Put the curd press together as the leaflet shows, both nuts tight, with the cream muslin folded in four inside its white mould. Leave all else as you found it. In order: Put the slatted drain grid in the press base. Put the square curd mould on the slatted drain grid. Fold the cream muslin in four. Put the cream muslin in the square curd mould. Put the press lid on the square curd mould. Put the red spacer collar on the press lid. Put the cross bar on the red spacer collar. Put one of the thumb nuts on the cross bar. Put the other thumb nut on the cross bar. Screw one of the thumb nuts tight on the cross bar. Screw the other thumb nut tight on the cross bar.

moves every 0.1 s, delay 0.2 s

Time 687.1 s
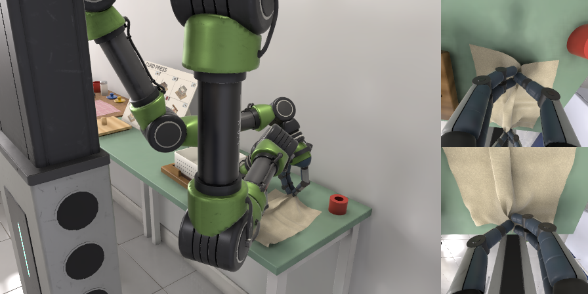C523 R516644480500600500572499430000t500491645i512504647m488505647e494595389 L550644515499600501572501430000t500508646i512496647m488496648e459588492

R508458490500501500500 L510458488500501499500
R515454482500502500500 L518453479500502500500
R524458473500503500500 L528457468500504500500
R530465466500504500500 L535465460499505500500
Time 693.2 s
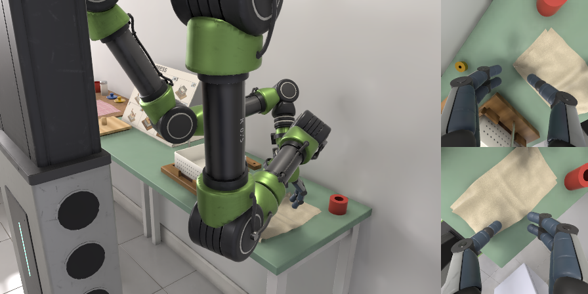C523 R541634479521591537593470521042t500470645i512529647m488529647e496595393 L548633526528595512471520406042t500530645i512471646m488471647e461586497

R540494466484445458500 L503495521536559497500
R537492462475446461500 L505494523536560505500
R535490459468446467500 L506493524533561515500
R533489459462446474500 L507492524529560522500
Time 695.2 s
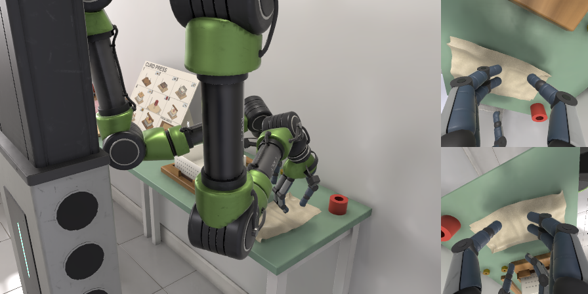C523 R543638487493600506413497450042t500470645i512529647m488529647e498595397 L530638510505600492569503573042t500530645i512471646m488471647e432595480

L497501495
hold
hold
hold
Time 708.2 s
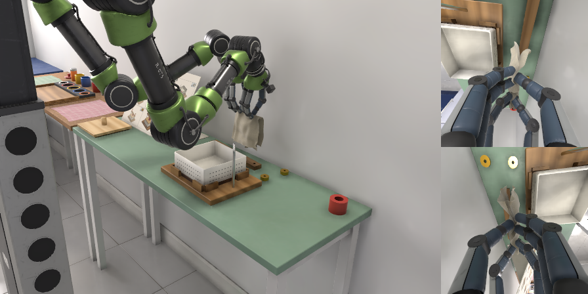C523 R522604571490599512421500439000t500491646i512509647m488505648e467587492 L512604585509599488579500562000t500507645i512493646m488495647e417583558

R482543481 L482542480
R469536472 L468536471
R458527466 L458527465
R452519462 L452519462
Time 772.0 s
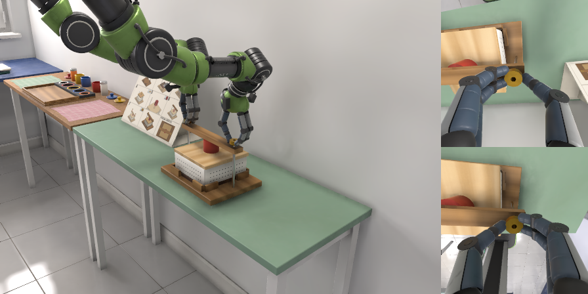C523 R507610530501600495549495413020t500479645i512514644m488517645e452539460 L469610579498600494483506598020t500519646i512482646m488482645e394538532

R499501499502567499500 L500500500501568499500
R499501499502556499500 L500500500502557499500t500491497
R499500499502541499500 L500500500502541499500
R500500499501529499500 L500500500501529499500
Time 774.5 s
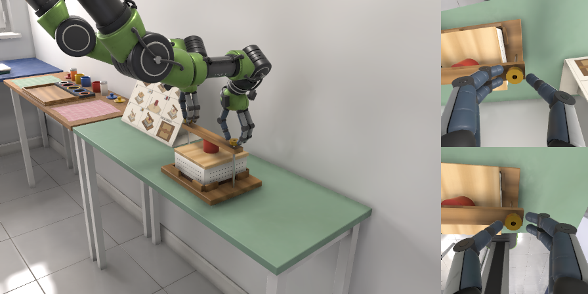C523 R507608530505600498585495447038t500472645i512527647m488527647e456534465 L469609578503600497438504578038t500528646i512473646m488473646e399534534

R497498498499426501500 L497498499500426501500
R497497498500426500500 L497498498500426500500
R497497498500426498500 L496497499500426498500
R497497497500426499500 L496497498499426498500
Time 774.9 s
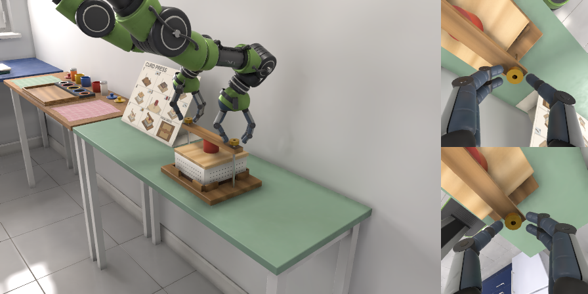C523 R507608530505600502597495525038t500472645i512527647m488527647e463523475 L469609578504600501401504509038t500528646i512473646m488473646e410522542

R497498497498426499500 L496497498498426499500
R498497498497426500500 L498497497498426500500
R499498498497426500500 L498498498498426501500
R500498498497426500500 L499498498498426501500
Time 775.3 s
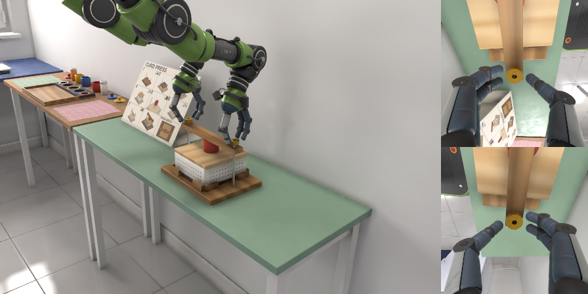C523 R507608530503600505548494587038t500472645i512527647m488527647e461520481 L469608578504600504425506434038t500528646i512473646m488473646e409520548

R500499498498426499500 L499498498498426500500
R500498498499426499500 L499498498499426499500
R499498498499426499500 L499498498499426499500
R500498498500426499500 L499498498499426498500
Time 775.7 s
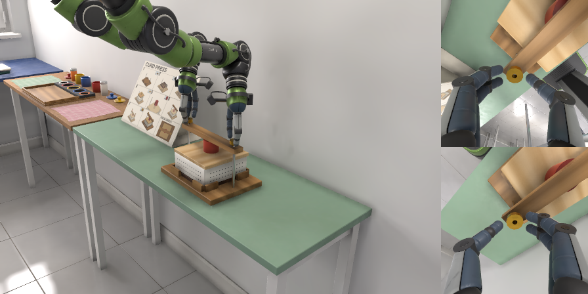C523 R507608530498600504470496595038t500472645i512527647m488527647e452528477 L469608578499600505496505400038t500528646i512473646m488473646e399528547

R500499498500426499500 L500498498500426498500
R500499499500426499500 L500499499500426499500
R500499499500426498500 L500499499500426499500
R500499500501426498500 L500499500500426499500
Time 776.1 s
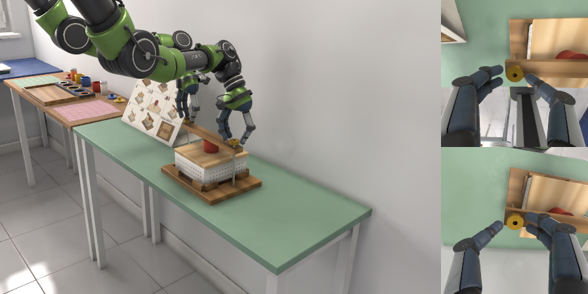C523 R507608530495600501410495544038t500472645i512527647m488527647e443539467 L469608578496600503569505428038t500528646i512473646m488473646e387539541

R500499500501428499500 L500499499501428498500
R501501500501440499500 L501501500501440498500
R501504500502454499500 L501504500502454498500
R501506500502470499500 L501506500501470499500
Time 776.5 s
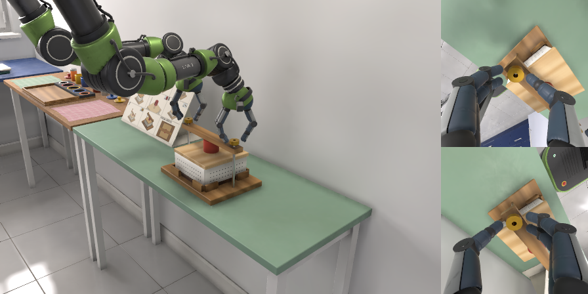C523 R507608530496600497405495468038t500472645i512527647m488527647e439544458 L468608578495600499600505498038t500528646i512473646m488473646e380545534

R500507500501481499500 L501506500501481499500
hold
L499502499
hold
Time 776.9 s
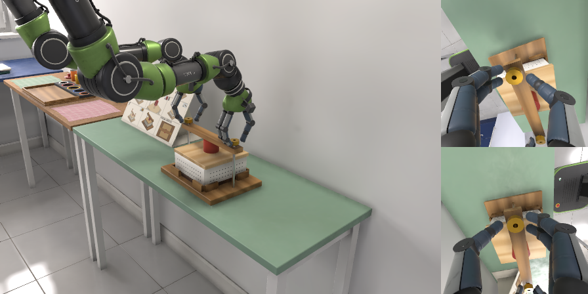C523 R507610530498600497418497443038t500472645i512527647m488527647e438545455 L469610578497600499597503525038t500528646i512473646m488473646e379545532

hold
hold
hold
hold
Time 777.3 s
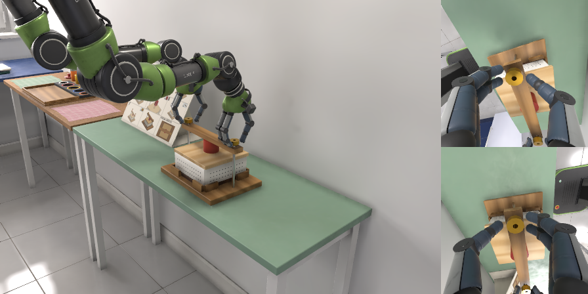C523 R507610530498600498418497443038t500472645i512527647m488527647e438546455 L469610578497600499596503526038t500528646i512473646m488473646e378546531

R500499499501503500500t500504500i500495500m500495500 L499499499500503500500t500495500i500504500m500504500
R500499499501506500500t500512500i500488500m500488500 L499499499500506500500t500487500i500512500m500512500
R499499499501509501500t500509500i500491500m500492500 L499499499500509500500
R499499499500512501500t500504499i500496499m500496499 L499499500500512500500t500497499i500502500m500502500
R499499499500519501500t500504498i500497498m500495498 L498500499500520501500t500496497i500501499m500500499
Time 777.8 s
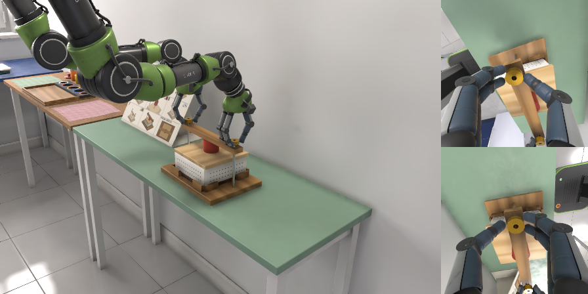C523 R507610530497600499415497448022t500480646i512518647m488520648e438546455 L469610578497600499598503520022t500521647i512481647m488482647e379546532

R499499499500529500500t500506497i500496498m500493497 L498500499500529501500t500492496i500504498m500503498
R499499500500545500500t500504498i500498499m500495498 L498499499500545501500i500504498m500504498
R499498499500559500500t500505498i500497499m500493498 L498499499500558500500t500490497i500507498m500506498
R499498499500568500500t500506498i500496499 L498499499499568500500m500504499
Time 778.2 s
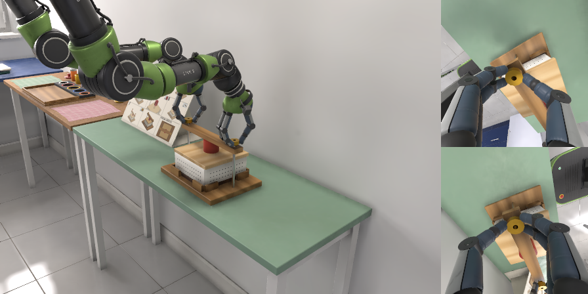C523 R507610530496600499404496472021t500480645i512517646m488520647e439545458 L469610578495600500600505494022t500520645i512481646m488482646e380544534

R499498499499573499500t500507498m500492498 L498499499499573499500
R500498499499574499500t500508498i500495499m500491498 L498498499499574499500i500506498
R500498499498575499500 L498499499498575500500
R500498499499574500500m500491497 L498499499498575500500
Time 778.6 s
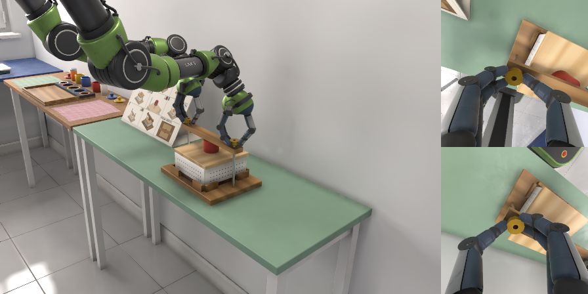C523 R507610530496600503411495546020t500481644i512516646m488520647e443539467 L469610578497600504568505427021t500520645i512481646m488483645e387539541

R500498499499575500500m500490497 L498499499499575501500
R500498499500575500500 L498498499500574500500
R500498499500575500500 L497498499501574500500
R500498498502574500500 L497498499502574500500
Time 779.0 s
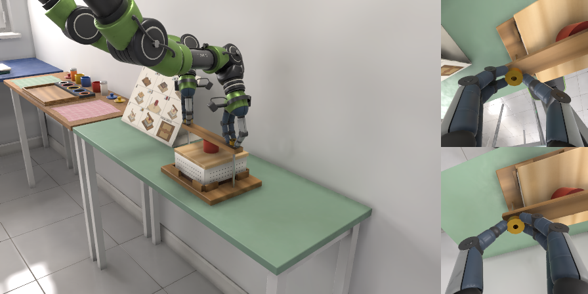C523 R506610530499600505472495596020t500481645i512516646m488520647e452528478 L469610578501600505494505400021t500520645i512481646m488483645e400528548

R500498498503572500500 L497498499502572500500
R500498498503560501500 L497498499502560500500
R500498497502545501500 L497498499502545501500
R500498497501533502500 L498498499502533501500
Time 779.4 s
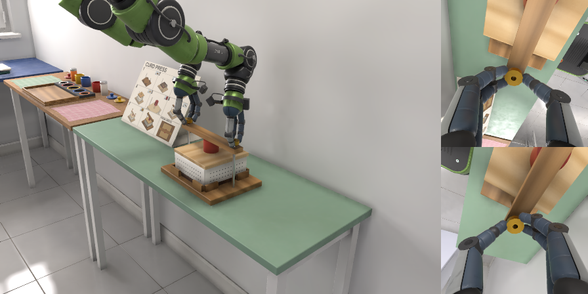C523 R506610530505600506553492585020t500481645i512516646m488519647e460521481 L468610578507600504422508438021t500519645i512481646m488483646e408520548

R500498497501528501500 L498498499502527501500
R500498498501526501500 L498498499501525501500
R500498497501526501500 L498498499501525501500
R500498497501525501500 L498498499501525501500
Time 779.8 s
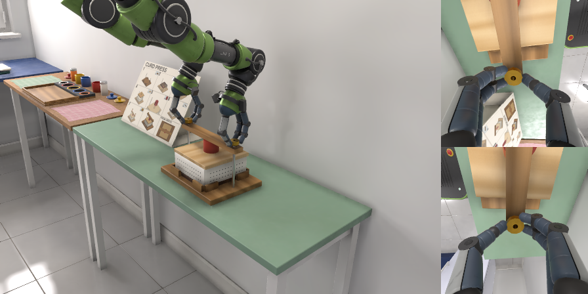C523 R506610530505600505574493567020t500481645i512516646m488519647e462520479 L468610578507600503408507462021t500519645i512480646m488482646e409520546

R500498497500525502500 L498498499500525502500
R500498497500525502500 L498498499500525502500t500492498i500508498m500505499
R500498497499525502500 L498498499500524503500
R500498497499525502500 L499498499500524502500
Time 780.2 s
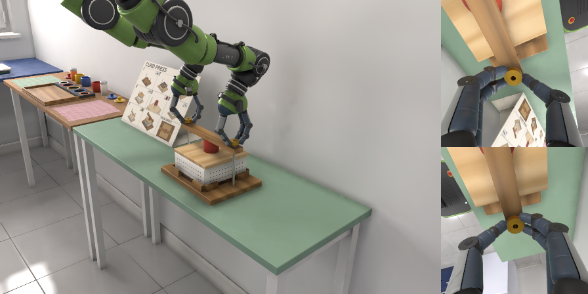C523 R506610530505600503589494545020t500481645i512516646m488519647e463520478 L468610578506600501401506489021t500519645i512480646m488482646e410520544

R500498497499525502500 L498498499500524502500
R500498497499525502500 L498499499500525502500
R500498497500525501500 L498499499500525501500
R498498497500496500500 L498498498500496500500
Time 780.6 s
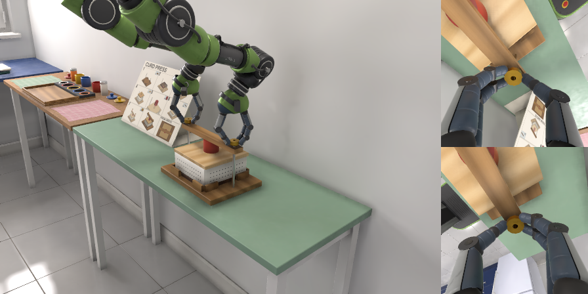C523 R506610530504600501598496519020t500480645i512516646m488519647e464521476 L468610579504600499401504516021t500519645i512480646m488482646e410521542

hold
hold
hold
hold
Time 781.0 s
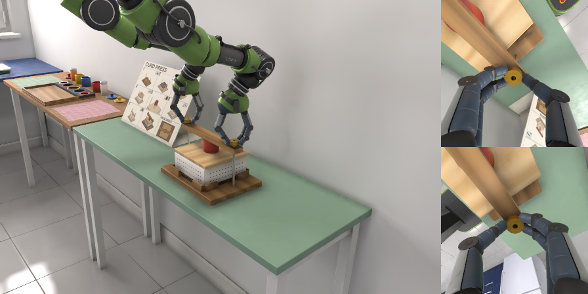C523 R506610531504600500598496522020t500480645i512516646m488519647e464520477 L468610579504600499401504513021t500519645i512481646m488482646e411520542

R498498497501497500500t500506498i500496498m500495498 L497497498501498499500t500494498i500505498m500504498
R498497496501495499500t500502500i500499500m500498500 L497496497501495499500t500498500i500502500m500501500
R498494496501491500500t500499500i500501500m500501500 L497494497500491499500t500501500i500499500m500499500
R499492495501485500500t500498500i500502500m500502500 L497492497500485500500t500502500i500498500m500498500
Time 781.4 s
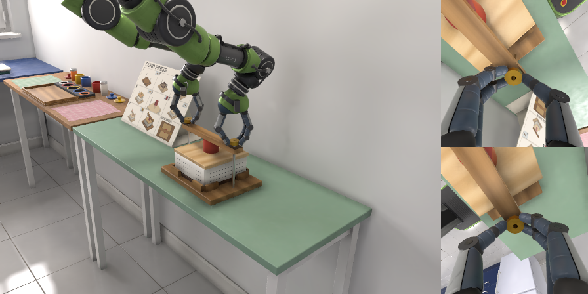C523 R506610530504600501597496524021t500480645i512516646m488519647e464521477 L468610578504600500401504511021t500519645i512480646m488482646e410521542

R499491495501477500500t500497500i500503500m500503500 L497491497500477500500t500503500i500497500m500497500
R498492496501468500500t500496500i500504500m500505500 L497492497500468499500t500505500i500496500m500496500
R498494497501453499500t500493500i500508500m500506500 L497494498500453498500t500507500i500495500m500494500
R499496498500439498500t500495500 L498497498499439498500t500505500
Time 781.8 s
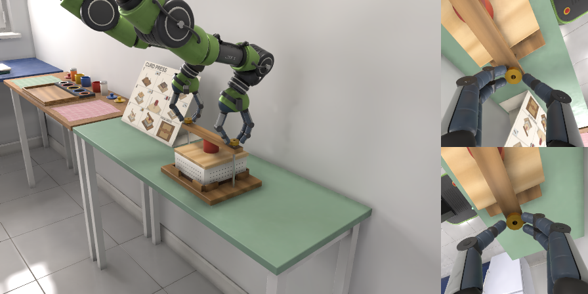C523 R506608529504600503590495544028t500477645i512521647m488523647e463521477 L468608578504600501401505489028t500523646i512477647m488478647e410521543

R499497499499429499500 L498498499499429499500
R498498499498425499500i500502500 L498498499498425501500
R498498498497423500500 L498498498498423501500m500499500
R498498497498422499500 L499498498498423500500
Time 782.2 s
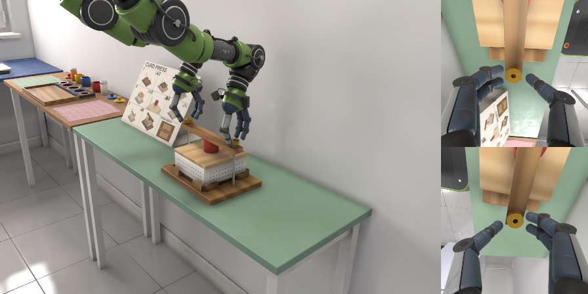C523 R507608530502600506540494592038t500472645i512527647m488527647e459521480 L468608578504600505431506427037t500528646i512474647m488474647e407522547

R499498498498422499500 L499498497498422499500
R500498498499422499500 L499498498498423499500
R500498498499422498500 L499498498499422499500
R500499498500422498500 L499498499499422499500
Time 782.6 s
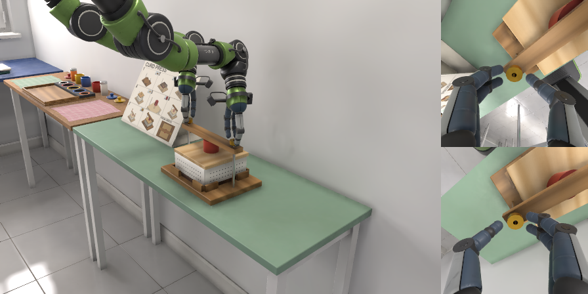C523 R507608530498600504457495590038t500472645i512527647m488527647e450531475 L468608578499600505509505401038t500528646i512473647m488473647e396531546

R500499499500422498500 L500499499499422498500
R500499499500423498500 L500499499500422498500
R500498500501423498500 L500499499500423498500
R500499500501425499500 L500499499501425498500
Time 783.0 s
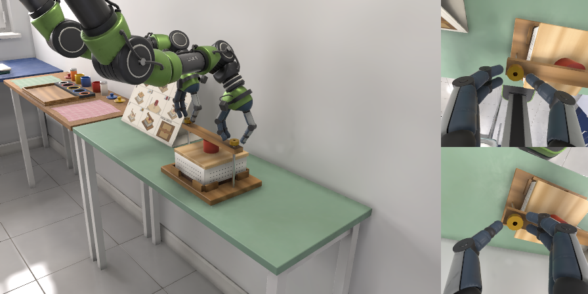C523 R507607530495600501404495527038t500472645i512527647m488527647e441541464 L468608578496600502581505441038t500528646i512473647m488473647e384541539

R500501500502437498500 L501501500501438498500
R501504501502453498500 L501503500501453498500
R500506500502470499500 L501506500501470498500
R501506501501481499500 L500506500501481499500
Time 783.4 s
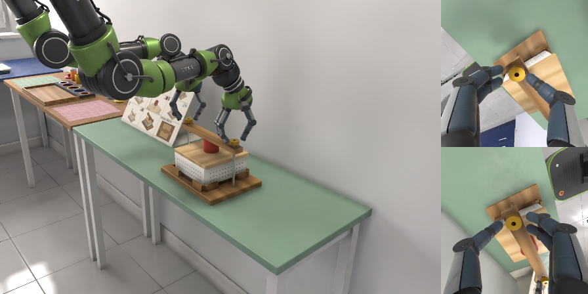C523 R507608529497600498410496456038t500472645i512527647m488527647e438545456 L468608578496600499599504510038t500528646i512473647m488473647e378545532

R499504500501490500500 L500505500
L499502500501495500500
L499500499
hold
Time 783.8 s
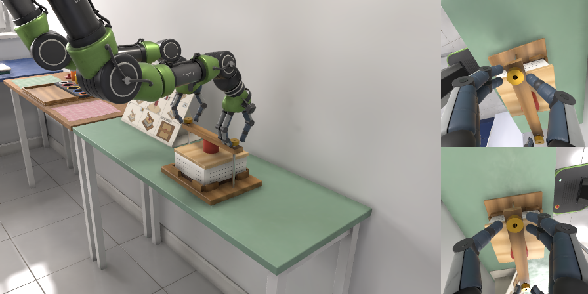C523 R507610530498600498419497442038t500472645i512527647m488527647e438546455 L469610578497600499596503526038t500528646i512473647m488473647e378546531

hold
hold
R500500499500503500500t500508500i500491500m500490500 L500500500500503500500t500491500i500509500m500508500
R500501500500506500500t500512500i500488500m500487500 L500500500500506500500t500488500i500512500m500512500
R500501500500509500500t500509500i500492500m500492500 L500500500500509500500t500494500i500505500m500505500
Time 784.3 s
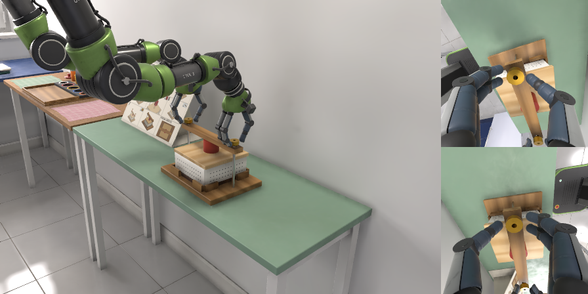C523 R507610530497600499419497442038t500472645i512527647m488527647e438546454 L468610578497600500596503527037t500528646i512474647m488473647e378546531

R500501500499512500500t500502499i500498499m500498499 L499500499500513500500t500497498i500501499m500501499
R499500499499520500500t500504497i500498498m500496497 L499500499500520501500t500495497i500501498m500501498
R499500499499530500500t500507496i500496497m500493496 L499500499500530501500t500492496i500504498m500504498
R499499499500545500500t500506498i500498499m500494498 L499500498500545501500
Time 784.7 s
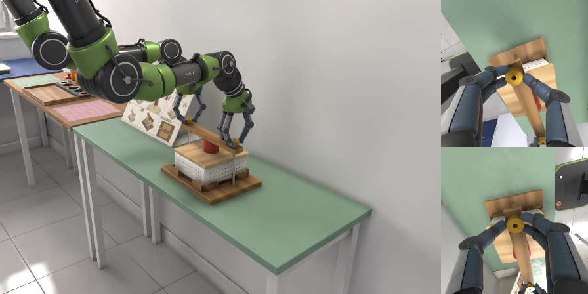C523 R507610530497600499413497450023t500479645i512519646m488520647e438545456 L469610578497600500599503517024t500522646i512481646m488480646e379545532

R499499499500558500500i500498500 L498499498499559500500t500491497i500505499m500505499
R499498499500568500500t500506499m500493499 L498499498499568500500
R499498499499573499500t500507498i500496499m500492498 L498499498499573500500
R500499499499574499500t500508498 L498499498499574499500
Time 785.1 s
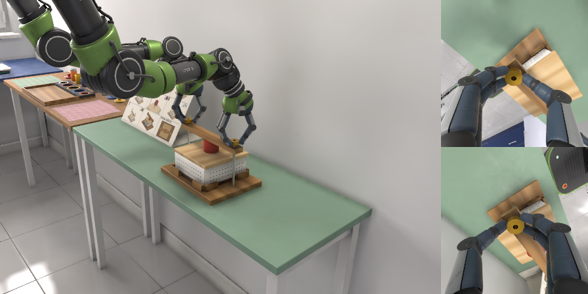C523 R507610530495600500400495497021t500480644i512518645m488519646e440543461 L469610578496600502595505469021t500520644i512482645m488481645e383542537

R500499499499575499500i500496499m500491497 L498499498498575500500
R500499499499574499500 L497499498498575500500t500492498
R500498499499575500500 L497499498499575501500
R500498499500575500500 L497499498499575500500
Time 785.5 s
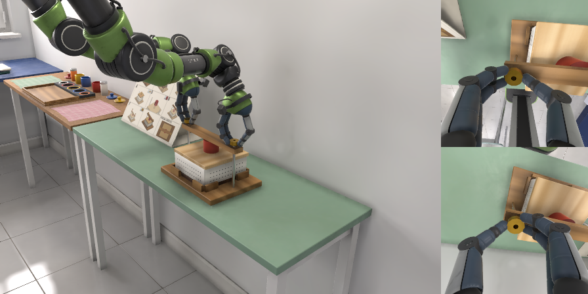C523 R507611530497600504436495577020t500481644i512517646m488519647e447534473 L469610578499600505533505406021t500520644i512482646m488481646e393534545

R500498499501575500500 L497499499500574500500
R499498498502575500500 L497498499502574499500
R499498498503572500500 L497498499503572499500
R499498498503560500500 L497498498502559499500
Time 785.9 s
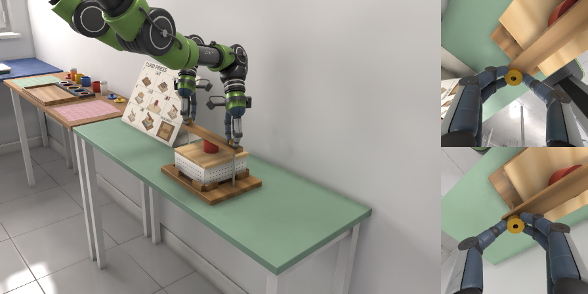C523 R506611530501600505502495600021t500480645i512517646m488519646e457522481 L468610578503600505463505407021t500520645i512482646m488481646e405522549

R499498498502545501500 L497499499502544500500
R499498498502533501500 L498499499501533501500
R500498498502527501500 L498499499502527501500
R499498498502526501500 L498498499501525501500
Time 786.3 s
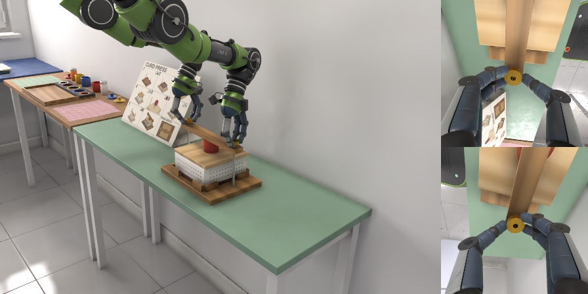C523 R506611530505600505561493579021t500480645i512518646m488519646e461520480 L468610578507600504416508447021t500519644i512481646m488481646e408521546

R500498498501525501500 L498498499501525501500
R500498498501525502500 L498499499501525501500i500506498m500507498
R500498499500525502500 L498499499500525502500
R500498499500525502500 L498499499500524502500
